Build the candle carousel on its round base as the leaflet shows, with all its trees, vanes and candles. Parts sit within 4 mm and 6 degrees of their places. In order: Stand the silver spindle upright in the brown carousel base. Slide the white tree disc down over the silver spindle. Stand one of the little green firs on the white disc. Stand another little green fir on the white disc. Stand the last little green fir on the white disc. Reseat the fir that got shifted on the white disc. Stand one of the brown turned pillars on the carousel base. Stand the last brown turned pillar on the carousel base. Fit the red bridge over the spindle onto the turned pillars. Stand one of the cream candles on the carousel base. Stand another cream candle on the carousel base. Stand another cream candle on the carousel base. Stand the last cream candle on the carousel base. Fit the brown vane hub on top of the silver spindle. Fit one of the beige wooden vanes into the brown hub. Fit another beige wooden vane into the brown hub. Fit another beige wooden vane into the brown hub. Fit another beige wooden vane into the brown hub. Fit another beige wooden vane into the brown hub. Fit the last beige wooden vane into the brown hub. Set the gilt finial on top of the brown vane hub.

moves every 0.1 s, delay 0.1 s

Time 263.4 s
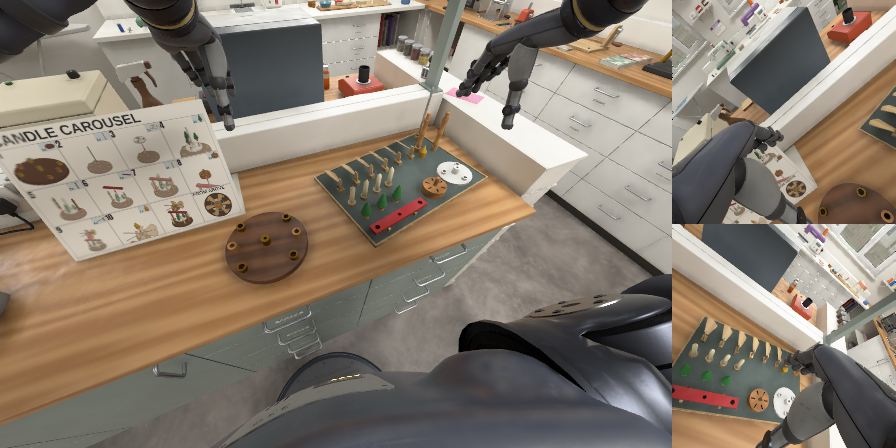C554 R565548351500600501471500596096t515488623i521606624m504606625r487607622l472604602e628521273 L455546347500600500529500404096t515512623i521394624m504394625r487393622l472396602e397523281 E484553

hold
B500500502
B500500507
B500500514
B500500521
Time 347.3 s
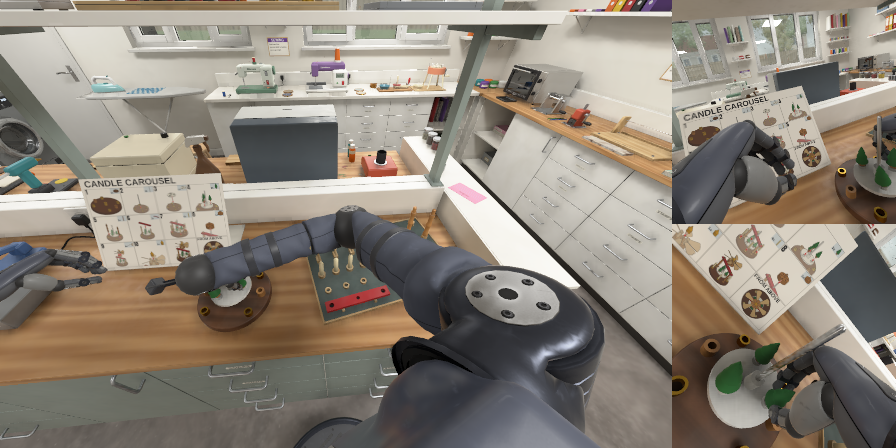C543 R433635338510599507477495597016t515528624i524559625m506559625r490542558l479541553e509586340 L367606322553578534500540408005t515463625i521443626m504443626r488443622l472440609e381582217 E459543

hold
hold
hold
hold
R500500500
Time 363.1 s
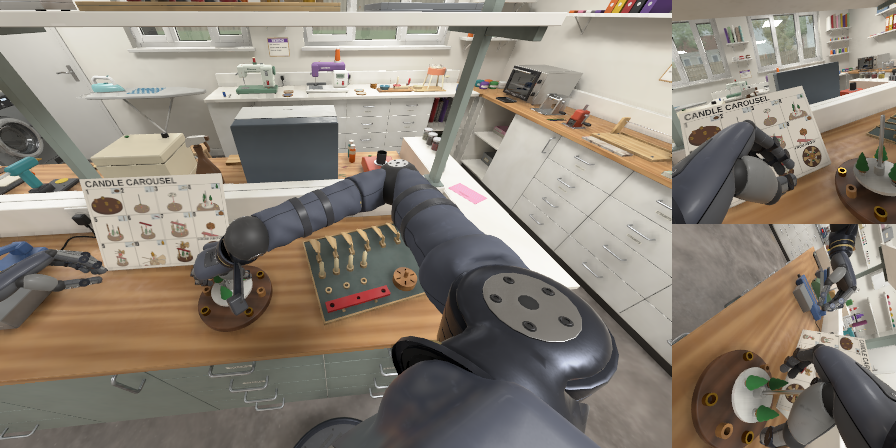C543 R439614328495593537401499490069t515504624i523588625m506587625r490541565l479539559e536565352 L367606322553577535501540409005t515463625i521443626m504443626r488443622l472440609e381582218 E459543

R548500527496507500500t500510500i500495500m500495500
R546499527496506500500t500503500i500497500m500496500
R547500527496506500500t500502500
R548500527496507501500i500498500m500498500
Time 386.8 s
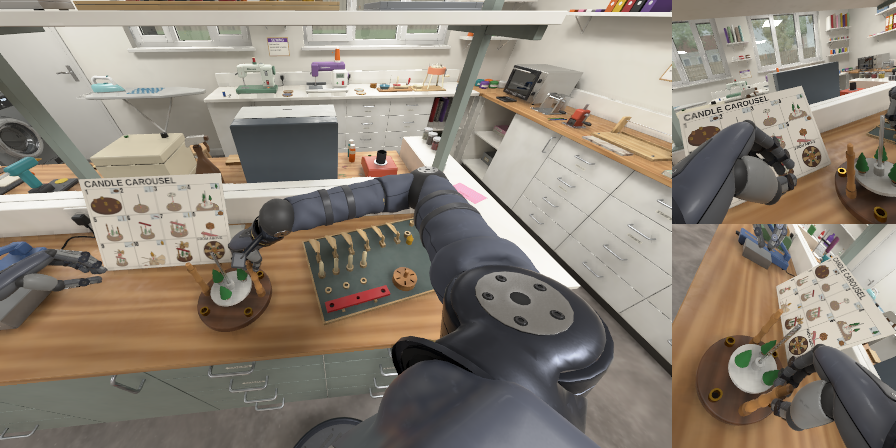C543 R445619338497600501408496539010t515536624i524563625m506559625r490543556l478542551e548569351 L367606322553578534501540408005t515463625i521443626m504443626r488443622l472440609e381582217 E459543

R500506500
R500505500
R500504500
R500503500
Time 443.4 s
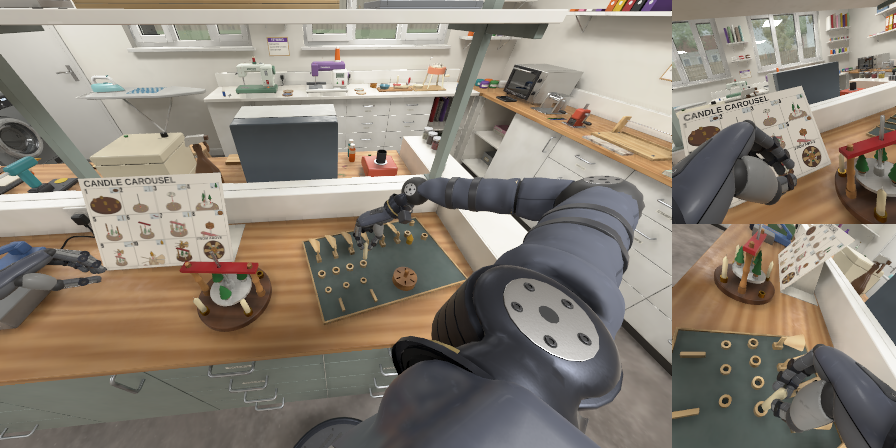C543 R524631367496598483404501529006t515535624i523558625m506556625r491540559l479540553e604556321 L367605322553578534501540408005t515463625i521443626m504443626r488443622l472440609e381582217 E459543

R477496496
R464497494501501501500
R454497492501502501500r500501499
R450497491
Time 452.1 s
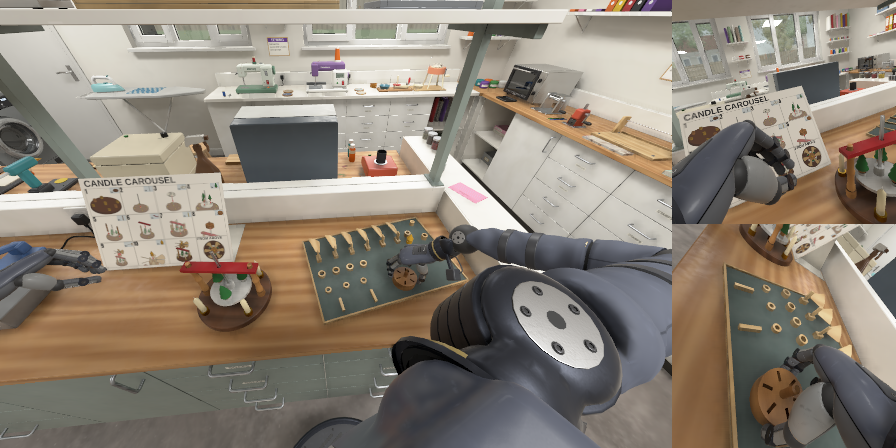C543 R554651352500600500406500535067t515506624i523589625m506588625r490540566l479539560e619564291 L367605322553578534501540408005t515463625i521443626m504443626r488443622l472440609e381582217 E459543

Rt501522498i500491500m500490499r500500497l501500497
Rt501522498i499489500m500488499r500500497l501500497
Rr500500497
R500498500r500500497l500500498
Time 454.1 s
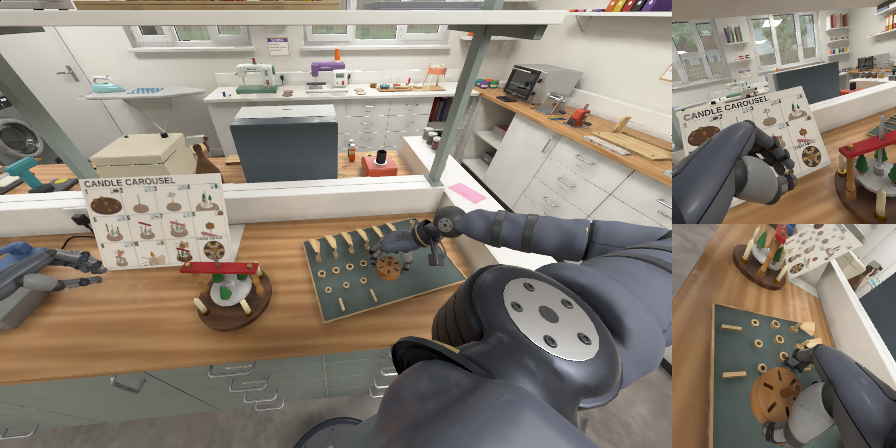C543 R536634350500600501406500534064t515509624i524589625m507588625r490542556l478542551e618559295 L367606322553578534501540408005t515463625i521443626m504443626r488443622l472440609e381582217 E459543

R449479495
R449480494
R449480494500499500500
R449479494
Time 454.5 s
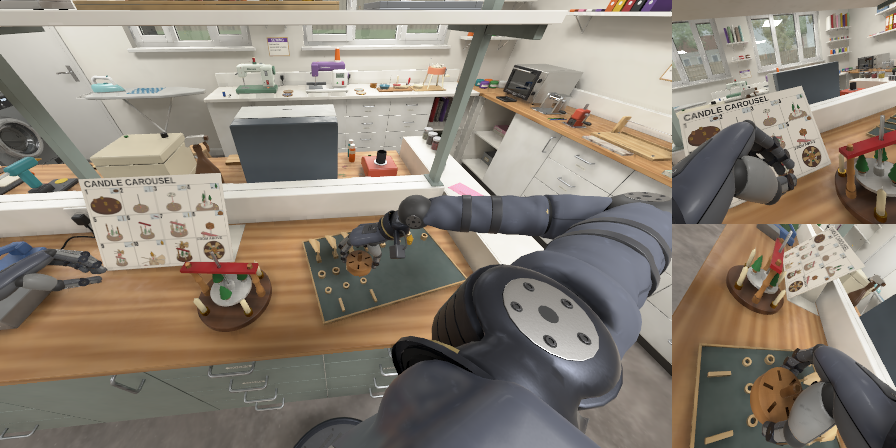C543 R514625347501600501406500533064t515509624i524589625m507588625r490542556l478542551e611557311 L367606322553578534500540408005t515463625i521443626m504443626r488443622l472440609e381582217 E459543

R448479495
R448480494500499501500
R449480494
R450480495e454486536 Le500500500
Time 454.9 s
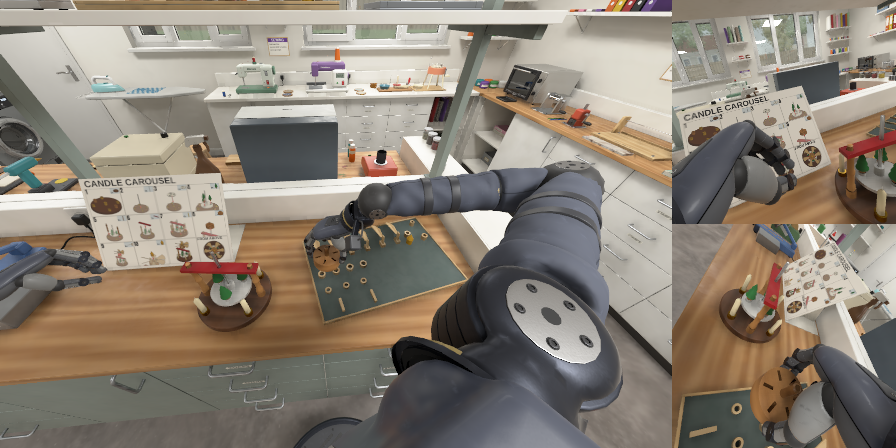C543 R492616345500600501405500531064t515509624i524589625m507588625r490542556l478542551e596555330 L367606322553578534501540408005t515463625i521443626m504443626r488443622l472440609e381582217 E459543

R449479495
R449479495500499500500
R449480494
R449480494
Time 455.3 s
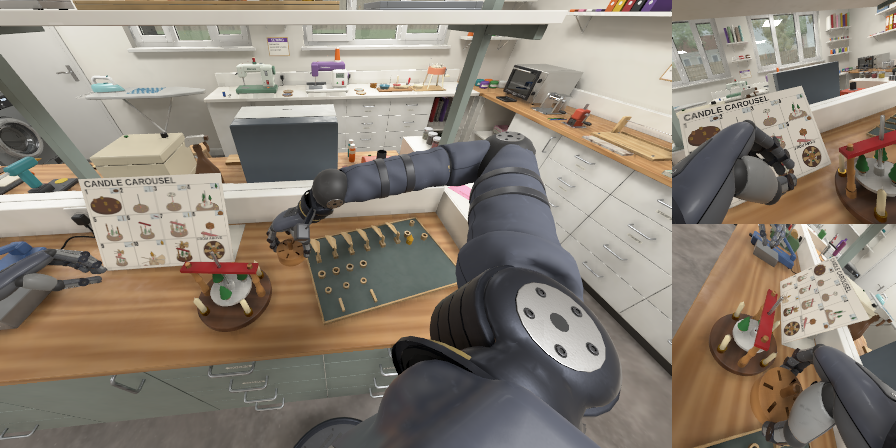C543 R470607343501600501405500530064t515509624i524589625m507588625r490542556l478542551e575548344 L367606322553578534501540408005t515463625i521443626m504443626r488443622l472440609e381582217 E459543

R449480494500499501500e448485514
R449479495e448483509
R449479495501499500500
R450480494
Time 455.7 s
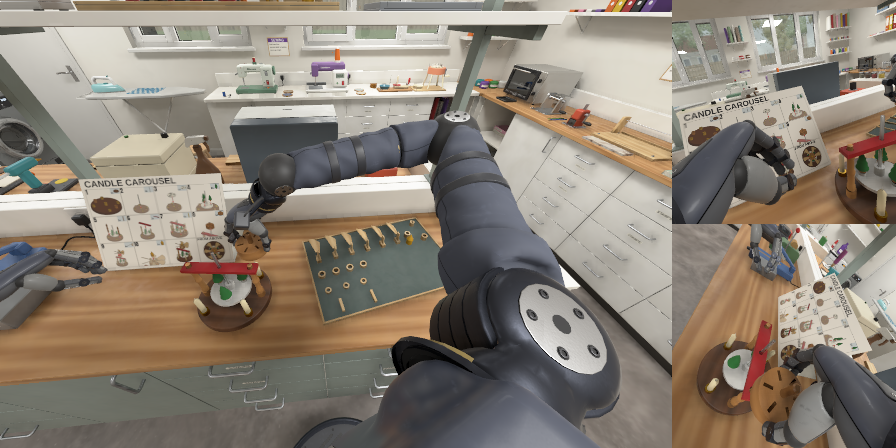C543 R447599340500600500404500529064t515509624i524589625m507588625r490542556l478542551e552542351 L367606322553578534501540408005t515463625i521443626m504443626r488443622l472440609e381582217 E459543

R450486494500499501500
R454494495500499501500
R471506497
R488514499e487503499
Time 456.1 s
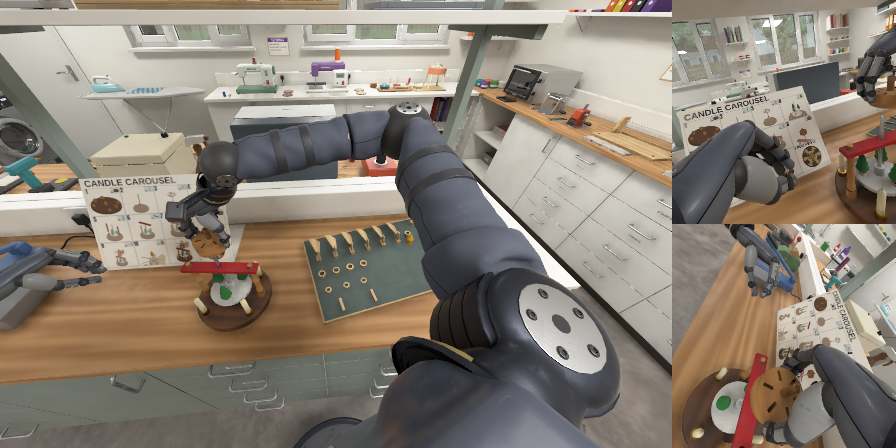C543 R427594338501600501404501528064t515509624i524589625m507588625r490542556l478542551e530538350 L367606322553578534501540408005t515463625i521443626m504443626r488443622l472440609e381582217 E459543

R498512500
hold
hold
hold
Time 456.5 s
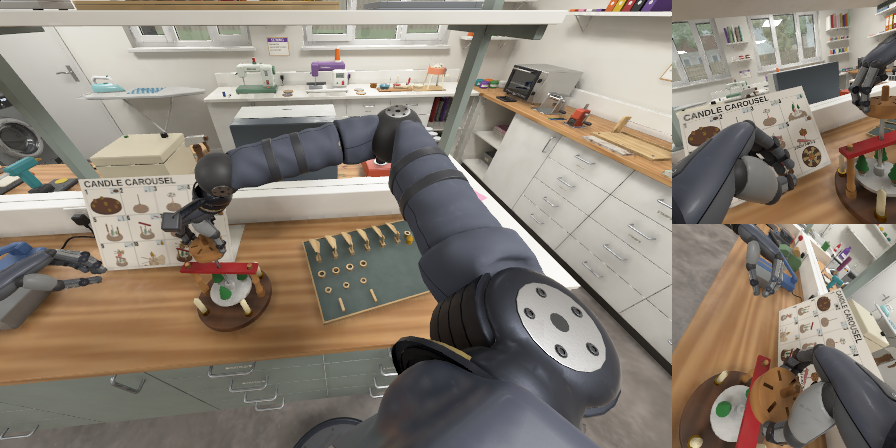C543 R425598338500600501404500528064t515509624i524589625m507588625r490542556l478542551e526539350 L367606322553578534500540408005t515463625i521443626m504443626r488443622l472440609e381582217 E459543

R500500500
R499502501
R499504502501500500500
R500505502
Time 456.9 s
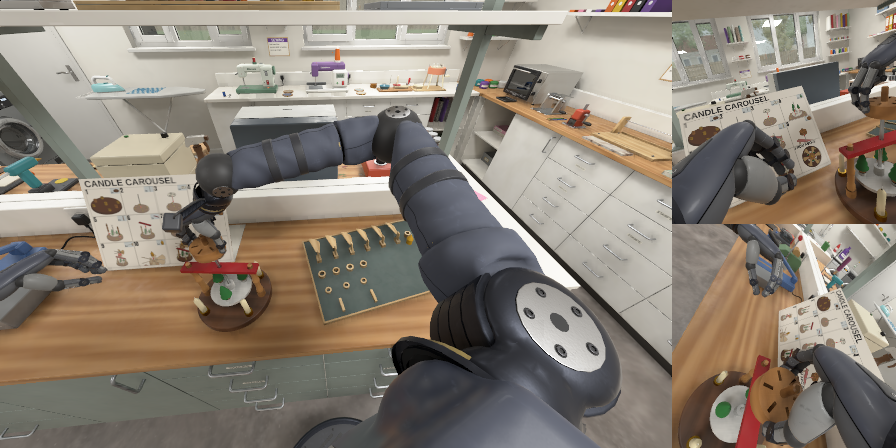C543 R425599338500600501404500528064t515509624i524589625m507588625r490542556l478542551e526540350 L367606322553578534501540408005t515463625i521443626m504443626r488443622l472440609e381582217 E459543

R500505500
R500505500
R500505500
R501505500
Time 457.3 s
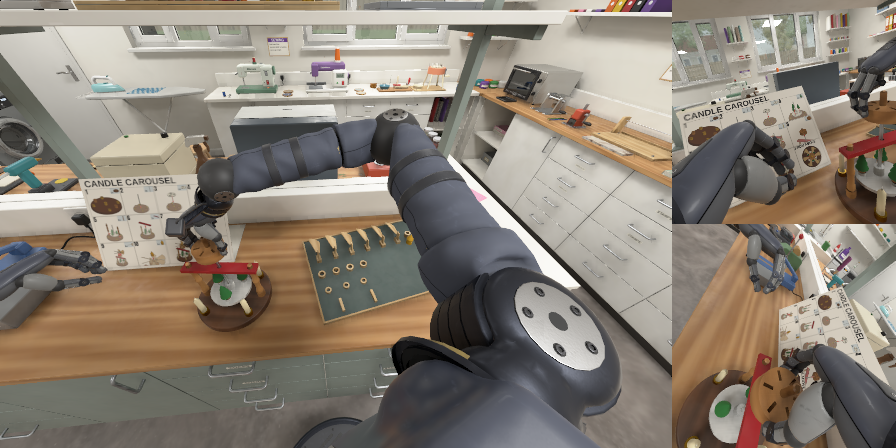C543 R425601338500600502404500528064t515509624i524589625m507588625r490542556l478542551e526541350 L367606322553578534501540408005t515463625i521443626m504443626r488443622l472440609e381582217 E459543

R501505499
R500505499
R500506500
R500506500
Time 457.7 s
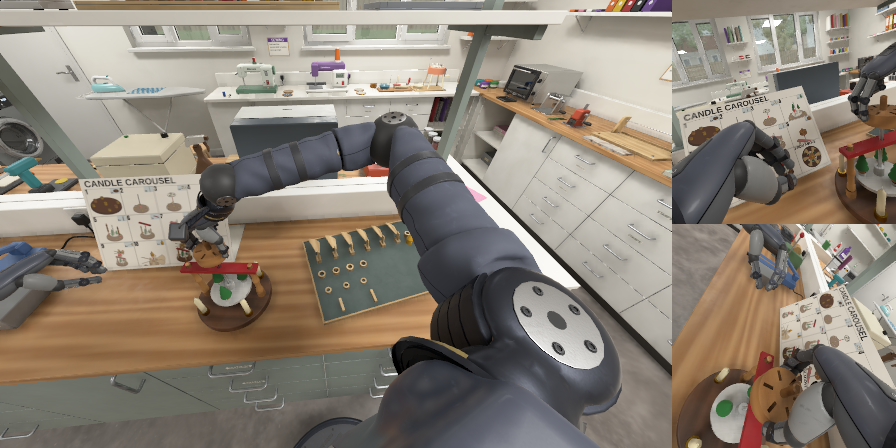C543 R425604338500600502404500528064t515509624i524589625m507588625r490542556l478542551e526542350 L367606322553578534501540408005t515463625i521443626m504443626r488443622l472440609e381582217 E459543

R500504500
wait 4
Rt501512499i499494500m500493499
R501499500t500501500i500499500m500499500
R501498500t500499500i500501500m500501500
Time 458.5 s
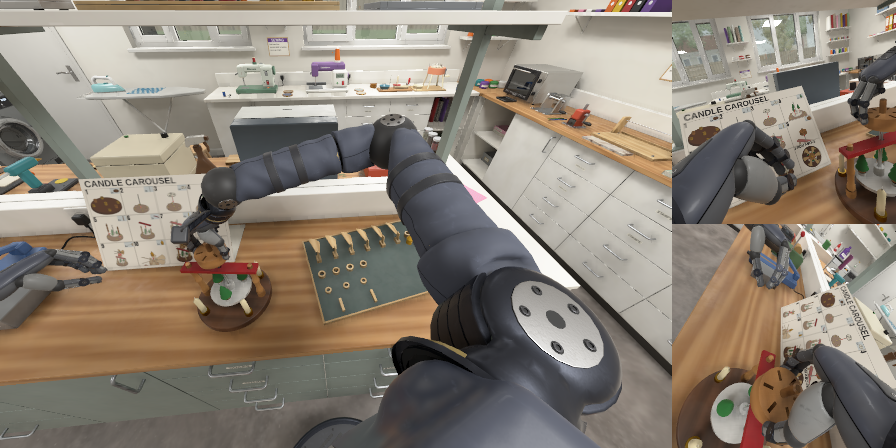C543 R425605338500600502404500528064t515509624i524589625m507588625r490542556l478542551e526543351 L367606322553578534501540408005t515463625i521443626m504443626r488443622l472440609e381582217 E459543

R500497500t500498500i500503500m500503500
R500493500t500497500i500504500m500504500
R500488500t500491500i500507500m500507500r500499502l500499501
R500481500t500489500i500509500m500509500r500499504l501498503
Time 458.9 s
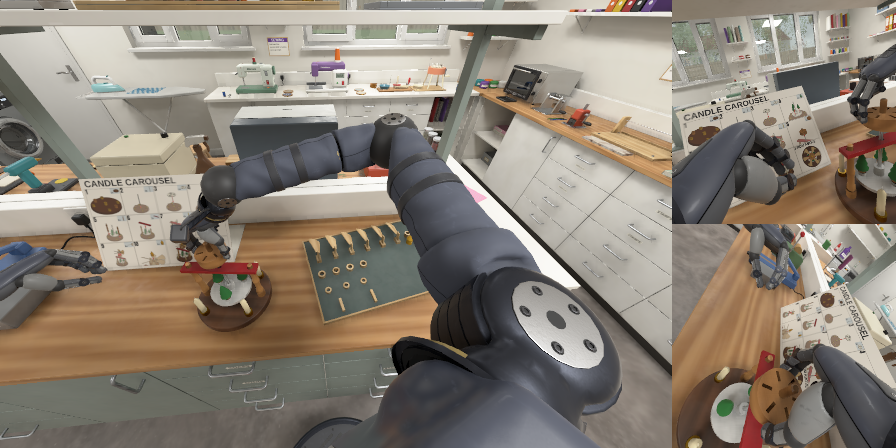C543 R425604338500600502404500528070t515506624i524592625m507591625r490542556l478542551e526542350 L367606322553578534501540408005t515463625i521443626m504443626r488443622l472440609e381582217 E459543

R500478500i500505500m500506500r500497504l501498506
R500481500r500499506l500500504
R500487500l500499503e499491498
R500494500r500501503l500500502
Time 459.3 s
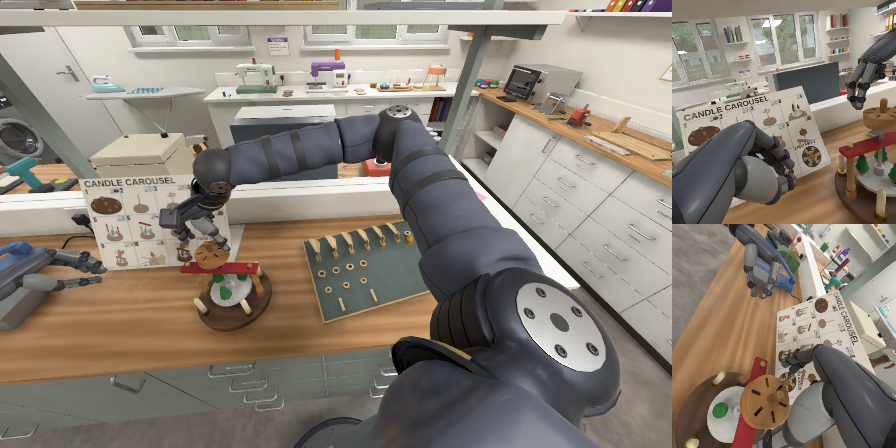C543 R425596338500600502404500528089t515495624i524599626m507599626r490540561l478540556e527539350 L367606322553578534501540409005t515463625i521443626m504443626r488443622l472440609e381582217 E459543

Rr500500502
Rr500500502l500500502
Rr500500502
hold
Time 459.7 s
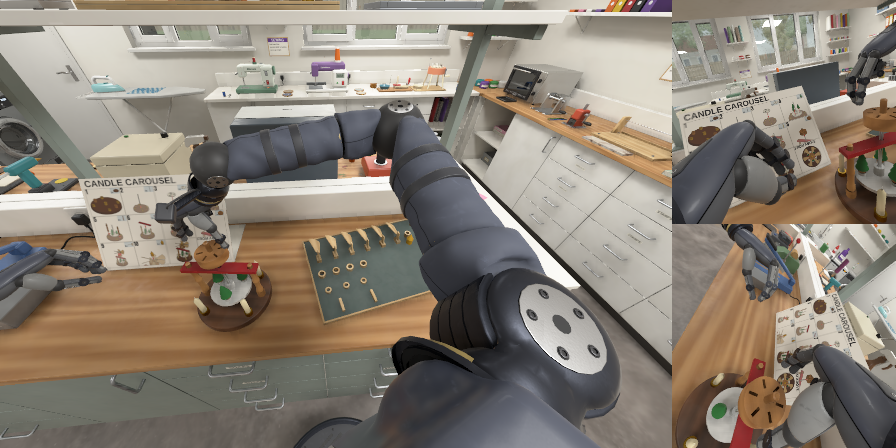C543 R425594338500600502404500528089t515495624i524599626m507599626r490540565l478540558e527537350 L367606322553578534501540408005t515463625i521443626m504443626r488443622l472440609e381582217 E459543

Rl501500501
Rm500499500
Rt500498500i498502500m499486498
Rt500496499i495505499m498459483
Rt500494499i493506499m499452464
Rt500495499i494504499m501464454
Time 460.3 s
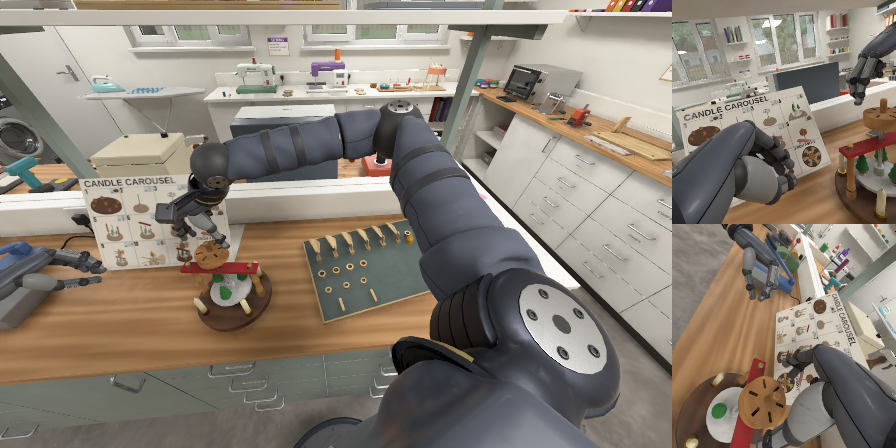C543 R425594338500600502404500528083t515493624i522602625m505580622r490540566l479540560e527538350 L367606322553578534501540408005t515463625i521443626m504443626r488443622l472440609e381582217 E459543

hold
hold
Rm500499495
hold
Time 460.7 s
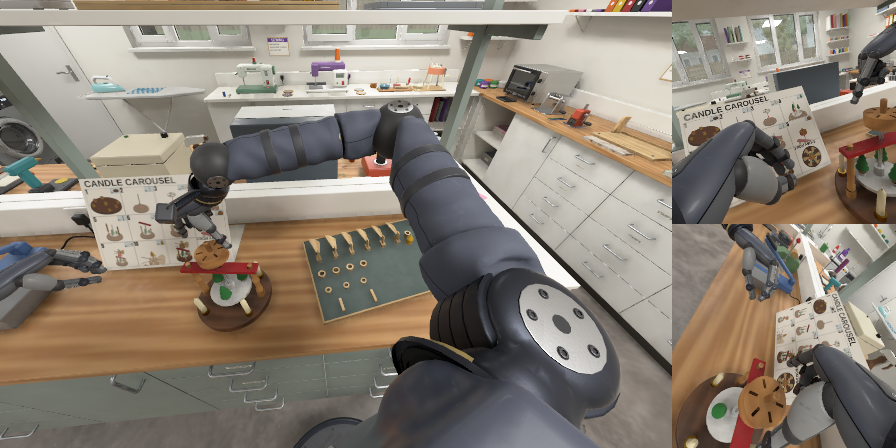C543 R425594338500600502404500528071t515488623i516605624m506544576r490540566l479540560e527538350 L367606322553578534501540408005t515463625i521443626m504443626r488443622l472440609e381582217 E459543

hold
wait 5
R511495506500497500500t500508501i499486501
R522492512500494499500t500511501i499483501
R533494518499492499500t500513501i500485501
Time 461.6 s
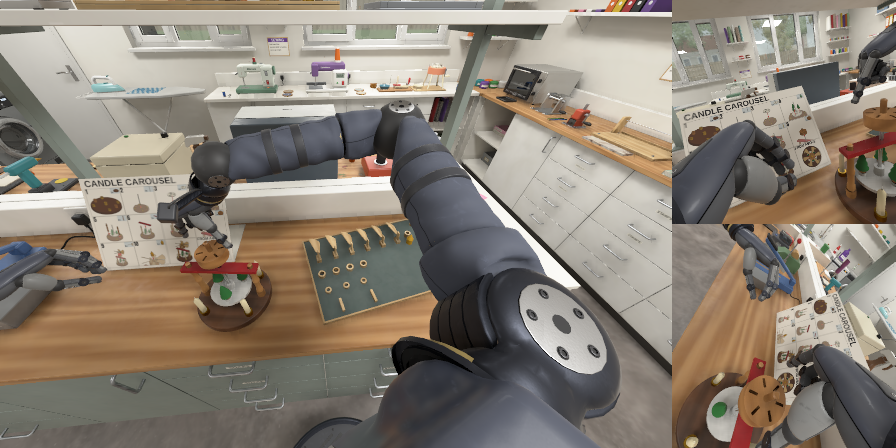C543 R427593339500600502404500526068t515490624i515602625m506543574r490540566l479540560e529538350 L367606322553577534501540409005t515463625i521443626m504443626r488443622l472440609e381582217 E459543

R540501522499491500500t500512500i500487500
R540514522500490500500t500512500i500487500e542512501
R537525521500490499500t500513500i500488500e536513499
R534531519499490499500t500512500i500488500
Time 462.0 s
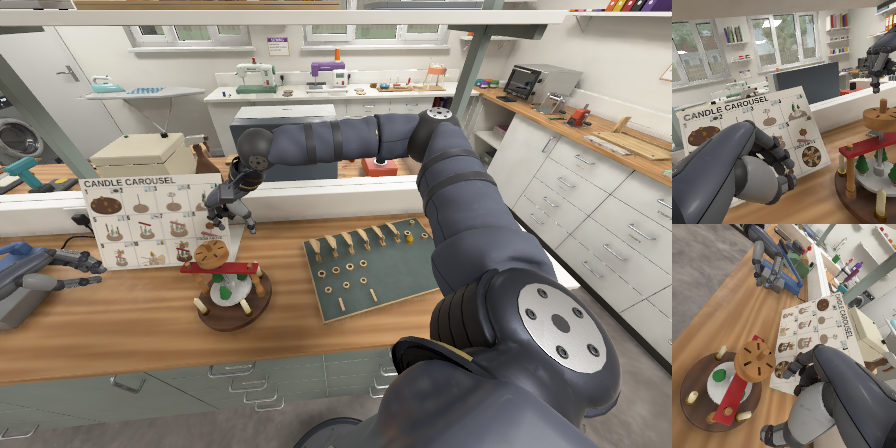C543 R442594348501600502401500513041t515506624i515581625m506543574r490540566l479540560e545541351 L367606322553578534500540408005t515463625i521443626m504443626r488443622l472440609e380582217 E459543

R533533518499490499500t500511500i500495500
R533533519500490499500t500509500i500495500
R534533519500490499500t500499500
R534532519500490500500t500504499i501490498m500500499r500500499l500500499
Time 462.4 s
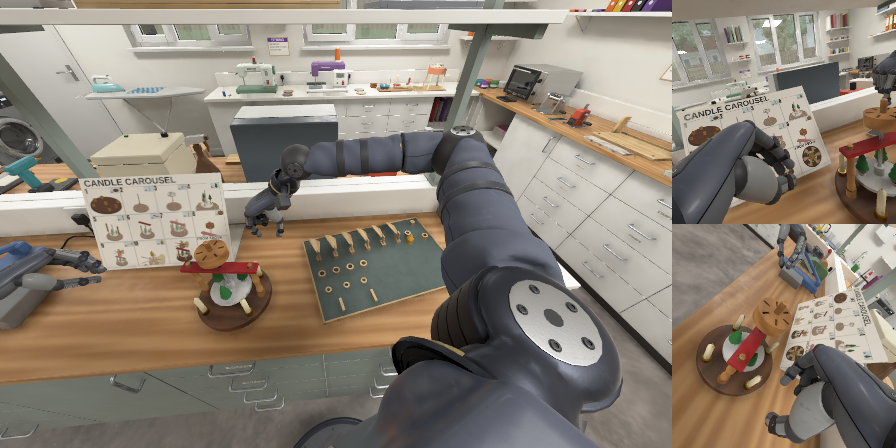C543 R457608356502600501400502499022t515520624i515571625m506543574r490540566l479540560e558549350 L367605322553578534501540408005t515463625i521443626m504443626r488443622l472440609e381582217 E459543

R533532519500490500500t500504500i500499500m500500501r499500500l500499500
R533533519500490499500t500508499i500495499m500500499r500500499l500500499
R533533518500491499500t500501500i499503501m500500501r500500501l500500501e513510495
R533532518500491499500t500503499i500497499m500501500r501500500l501500500e509510496
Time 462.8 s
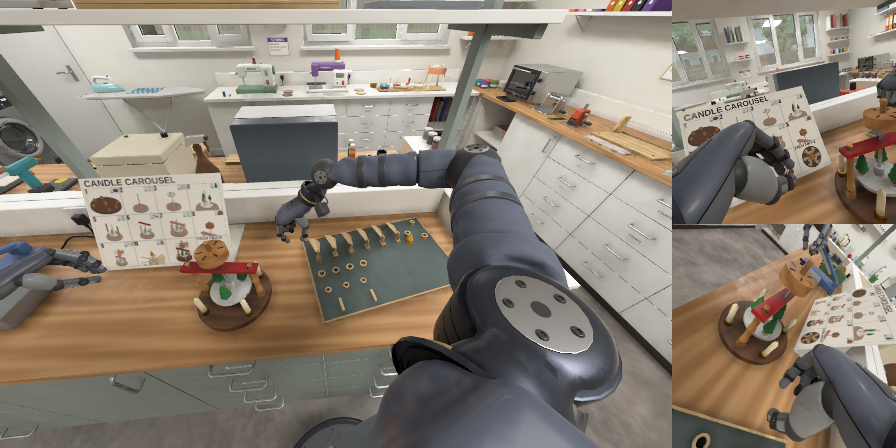C543 R471622365502600501401502484015t515524624i516567625m506543574r490540566l479539559e567556348 L367605322553578534501540409005t515463625i521443626m504443626r488443622l472440609e381582217 E459543

R531531518500491499500t500499501i500503501m500500501r500500501l500500501e506510497
R523527513500493500500
R513520508500495500500
R506511503
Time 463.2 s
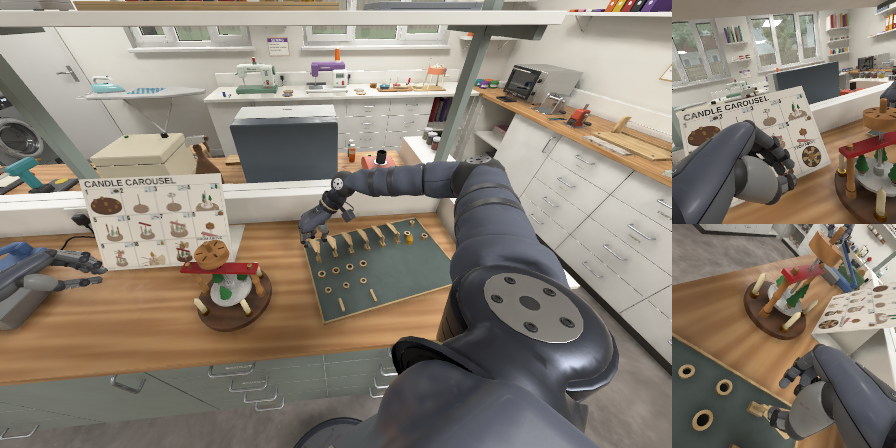C543 R484636372503600501404503472016t515525624i516568625m506543574r490540566l479539560e570561346 L367606322553578534501540408005t515463625i521443626m504443626r488443622l472440609e381582217 E459543

hold
R500499500501500500500
R500499500
R500501500t500506500i500495500
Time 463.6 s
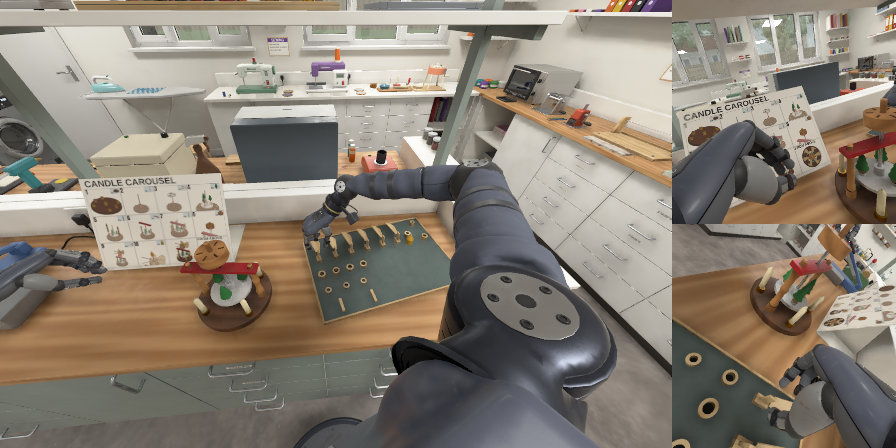C543 R485639373503600501405503470016t515524625i516569626m506543574r490540566l478539560e570562346 L367606322553578534501540408005t515463625i521443626m504443626r488443622l472440609e381582217 E459543

R499505500t500507500i500494500
R498510500500501500500t500507500i500494500
R498512500t500506500i500493500
R500511501t500505500i500494500
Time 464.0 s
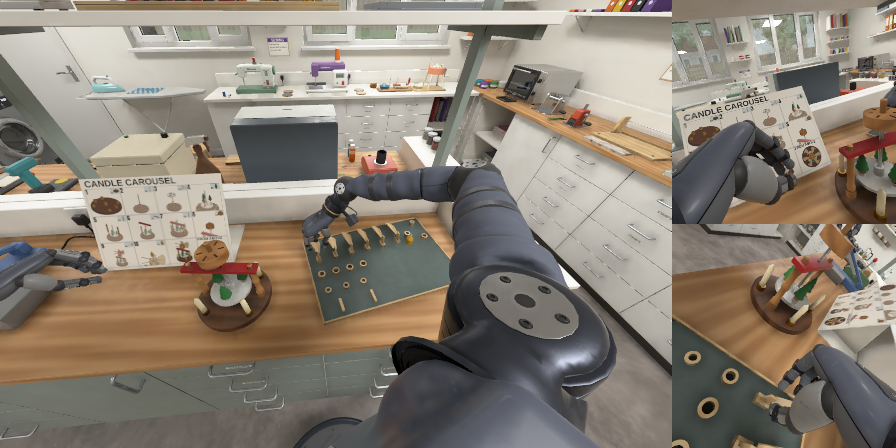C543 R485641373503600501404503471007t515531625i516563626m506543574r490540566l478539560e569563346 L367606322553578534501540408005t515463625i521443626m504443626r488443622l472440609e381582217 E459543

R500508501t500505500i501493500
R500505500t500506500i501493500
R500503499t500506499i501493499
Rt500506499
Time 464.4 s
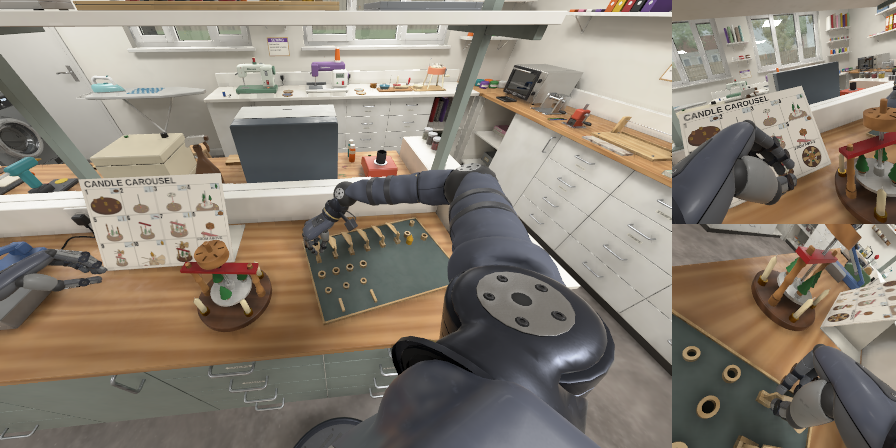C543 R485645373503600501404503471000t515537625i516556626m506543574r490540566l478539560e568565346 L367606322553578534501540408005t515463625i521443626m504443626r488443622l472440609e381582217 E459543

R500500500t500504498i501494498m500500499r500500499l500500499
Rt500508497i501490497m500500497r500500497l501500498
Rt501510496i502488496l501500497
Ri502489496m500500497r500500497
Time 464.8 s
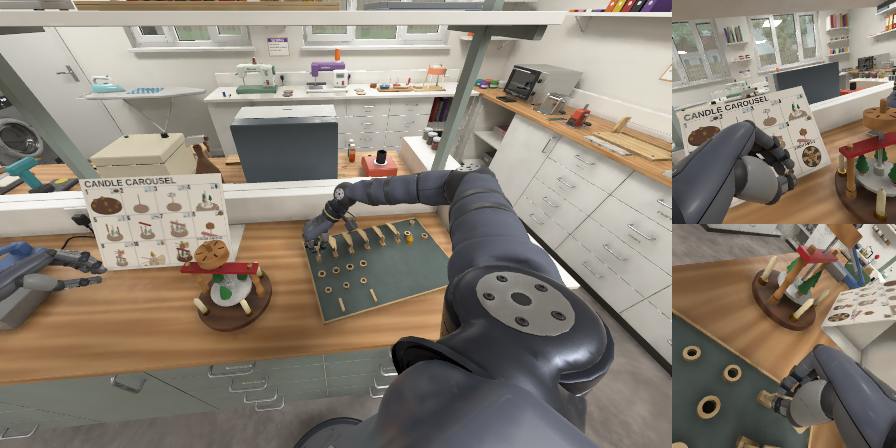C543 R485645373503600501404503471000t515538624i516554626m506543573r490540565l479539559e568565346 L367606322553578534501540408005t515463625i521443626m504443626r488443622l472440609e381582217 E459543

Rm500500497r500500497l501500497
Rt501510497m500500497r500500497
R500498500m500500497r500500497l500500498
R500495500m500500497r500500497l500500498
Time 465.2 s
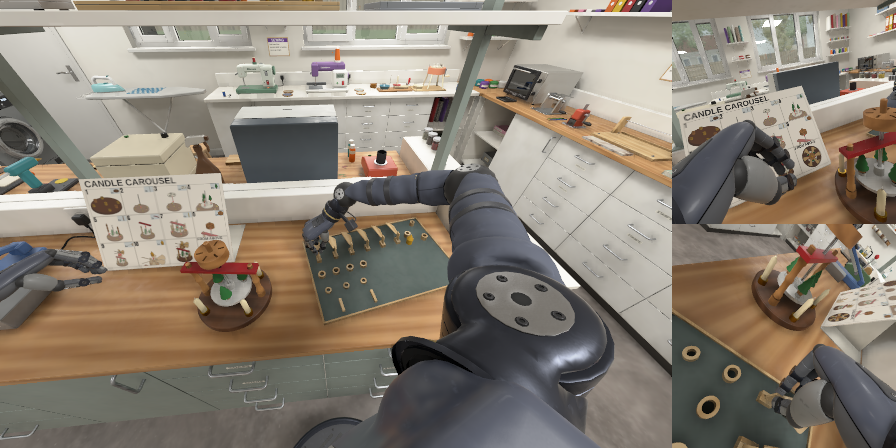C543 R485645373503600501404503471000t515539624i517553626m506543569r490540562l479539556e568565346 L367606322553578534501540408005t515463625i521443626m504443626r488443622l472440609e381582217 E459543

R501489500
R501484499m500500497r500501497l500501498
R500480499
R500480500
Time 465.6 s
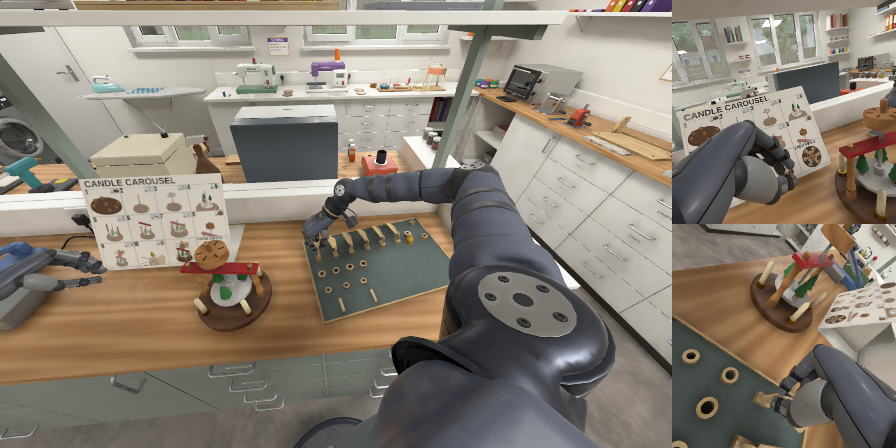C543 R485641373503600501404503471000t515539624i517553626m506543566r490540559l479540553e569563346 L367606322553578534501540408005t515463625i521443626m504443626r488443622l472440609e381582217 E459543

R500488500m500501498r500501499l500501499
R500496500
hold
Rm500501499r499501499l500501499
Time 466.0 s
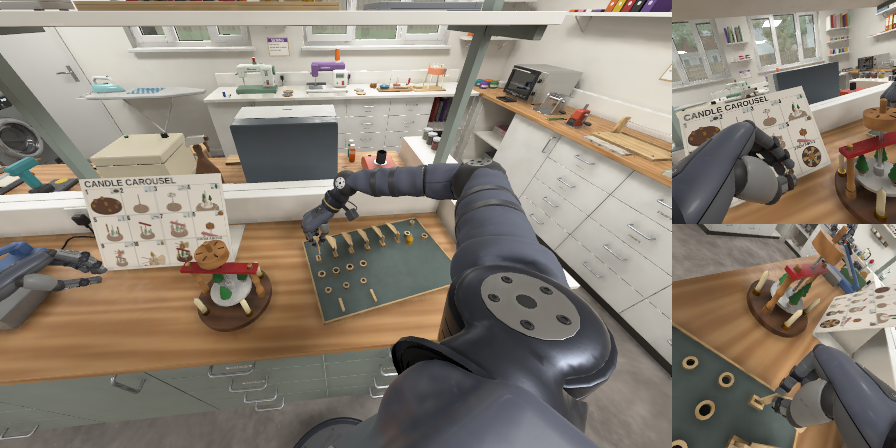C543 R485635373503600501404503471000t515539624i517553626m506544563r490541557l478541552e571561346 L367606322553578534501540408005t515463625i521443626m504443626r488443622l472440609e381582217 E459543

R499499499500501500500
R494492496500504500500e501493500
R488485493501509500500
R481480489501514500500
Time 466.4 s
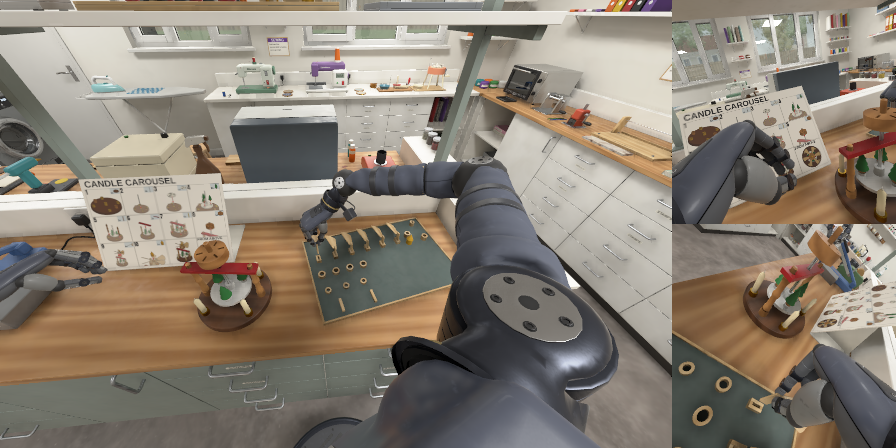C543 R483633372503600501403503475000t515539624i517553626m506545563r490542556l478542551e571561346 L367606322553578534500540408005t515463625i521443626m504443626r488443622l472440609e381582217 E459543

R477478486501517500500
R475476485501518500500
R475476485501519500500
R475477485501520500500
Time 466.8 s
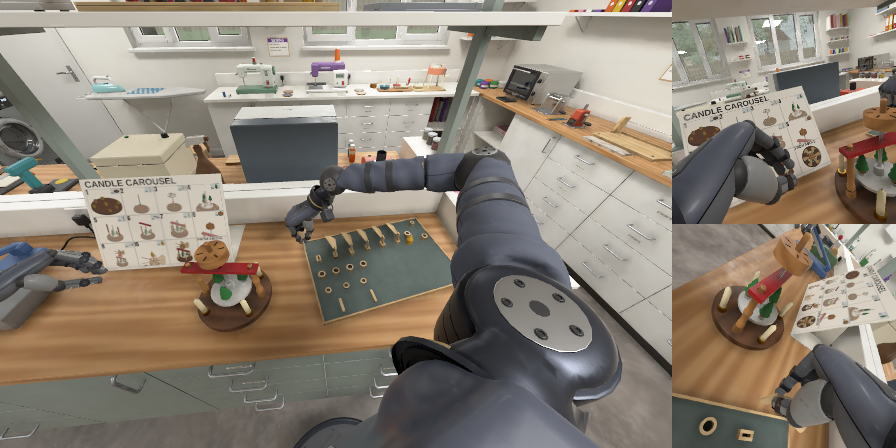C543 R473624366504600502400504500000t515539624i517553626m506545563r490542556l478542551e570556346 L367606322553578534501540408005t515463625i521443626m504443626r488443622l472440609e381582217 E459543

R475477485500520500500e485486505
R475476486500519500500
R475476485501519500500
R475476485501519500500
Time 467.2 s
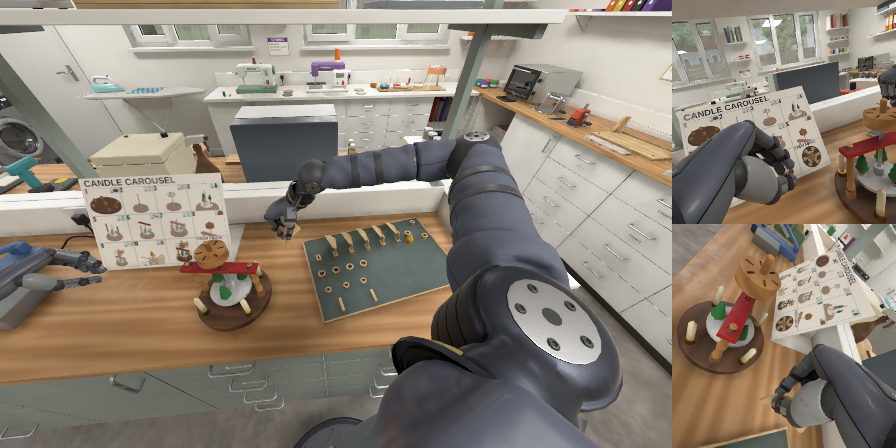C543 R463613360504600502404503528000t515539624i517553626m506545563r490542556l478542551e564550349 L367605322553578534500540408005t515463625i521443626m504443626r488443622l472440609e381582217 E459543

R475476485501519500500
R475476486501520500500
R475477485501520500500
R475476485501519500500
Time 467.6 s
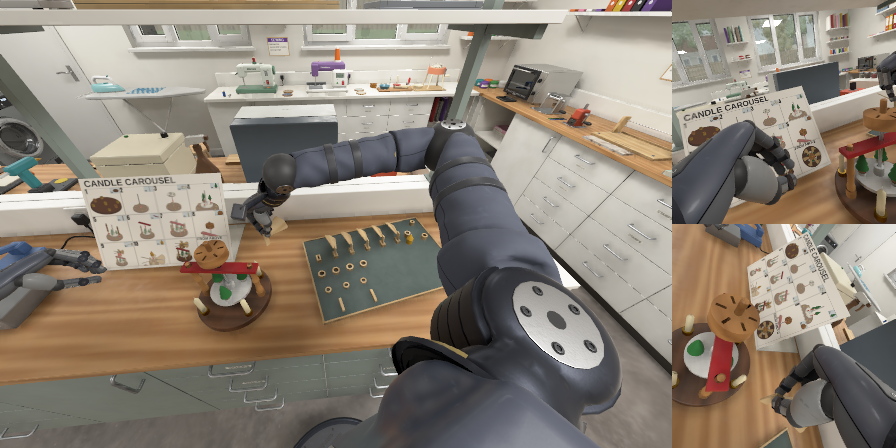C543 R452603354505600503416503555000t515539624i517553626m506545563r490542556l478542551e552545351 L367605322553578534500540408005t515463625i521443626m504443626r488443622l472440609e381582217 E459543

R475477485501519500500
R475477485501519500500e459481497
R475477485501519500500e458480494
R476477486501519500500e457482491
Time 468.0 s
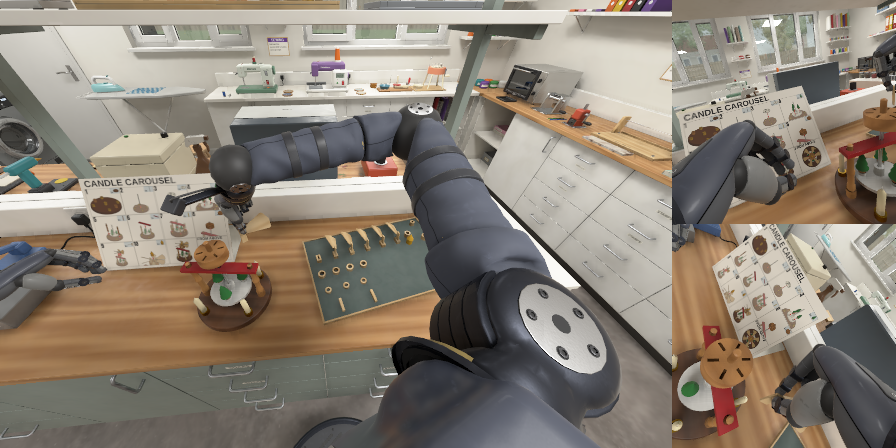C543 R441593347505600503435501576000t515539624i517553626m506545563r490542556l478542551e535539351 L367606322553578534500540408005t515463625i521443626m504443626r488443622l472440609e381582217 E459543

R477480486501519500500e459485489
R480488488501518500500t502510497r500501500e463490489
R485499491501517500500e468496490
R491509495501512500500
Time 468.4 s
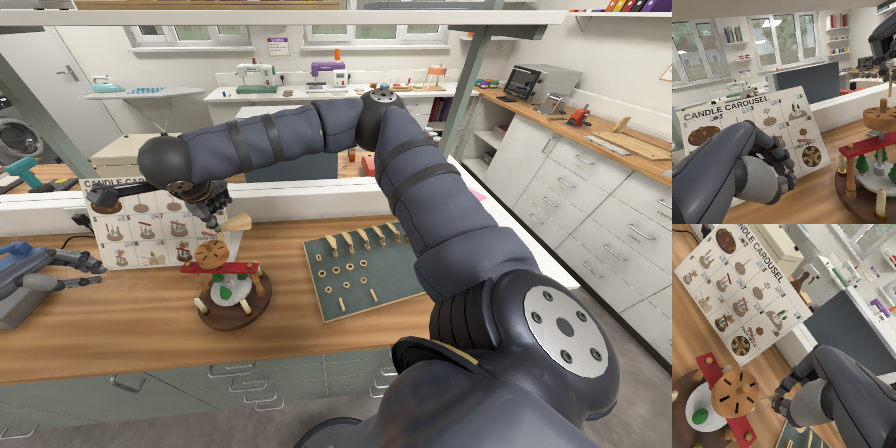C543 R432586342506600502458500591000t515539624i517553626m506545563r490542556l478542551e518533347 L367606322553578534501540409005t515463625i521443626m504443626r488443622l472440609e381582217 E459543

R496515498500505500500
R499511500
R500504500500500500500
hold
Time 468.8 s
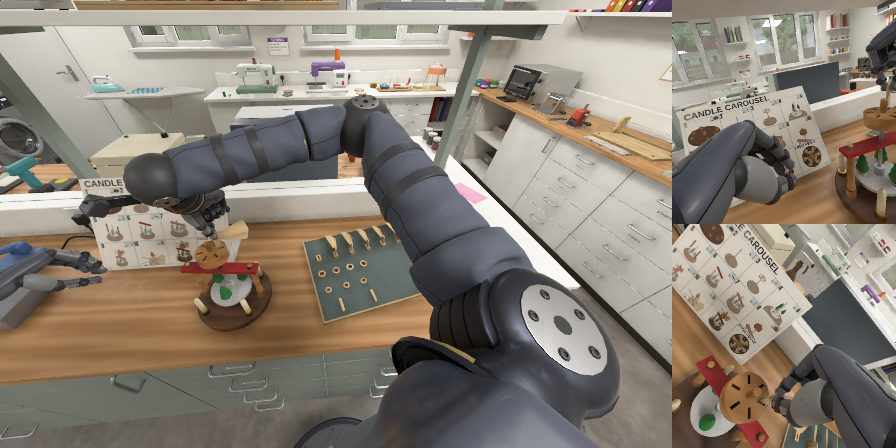C543 R430591341506600502466500594000t515539624i517553626m506545563r490543556l478542551e511534345 L367606322553578534501540408005t515463625i521443626m504443626r488443622l472440609e381582217 E459543

hold
hold
R501501500501502500500
R502503500502503500500
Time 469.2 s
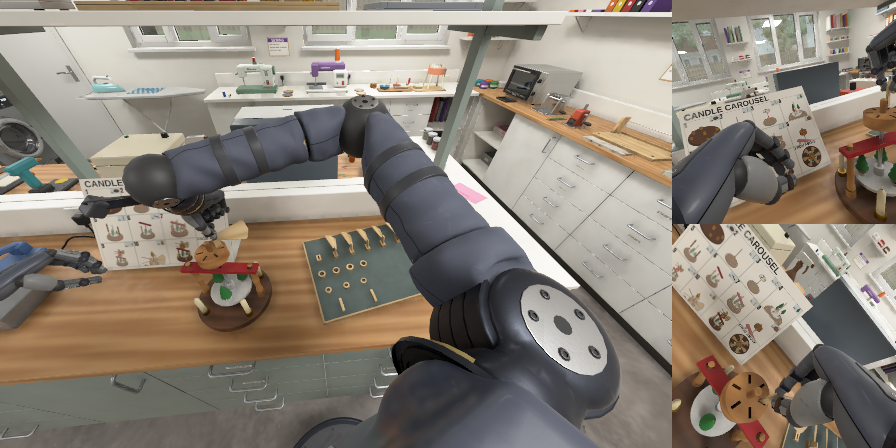C543 R430591341506600502466500594000t515539624i517553626m506545563r490543556l478542551e511534345 L367606322553578534501540409005t515463625i521443626m504443626r488443622l472440609e381582217 E459543

R501505499
R500506499
R500505500
hold
